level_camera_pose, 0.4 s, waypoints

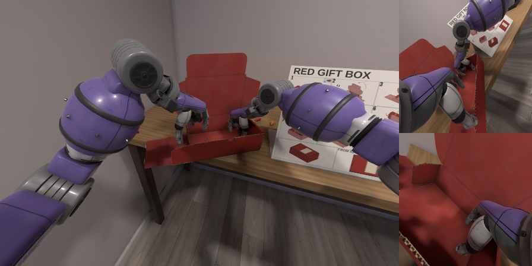R 146 332 478, 0 100 0, -47 0 88, 33, tips 15 14 124, 16 80 125, 6 43 74, -10 40 66. L -19 234 342, -2 99 11, -74 6 -67, 51, tips 15 -2 124, 15 -92 125, 6 -44 74, -10 -40 66. Base. Head 6 34. Camera 350, 0 56 83, 100 0 0
R537583370500600500453500588033t500500500i500500500m500500500r500500500 L495559336498599511426506433051t500500500i500500500m500500500r500500500 B500500500 E500500

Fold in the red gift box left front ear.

R537585369500600500453500588033t502499501i499500501 L495559335498599510422505438051
